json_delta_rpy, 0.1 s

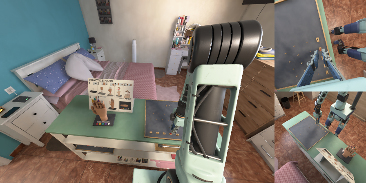R 362 -89 900, -1 0 -100, -100 1 1, 16. Base. Camera 4 142 1544, 76 6 -65, 8 -100 0

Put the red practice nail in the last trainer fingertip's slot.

{"arm": {"position": {"x": -0.5, "y": -0.5, "z": -8.1}}}
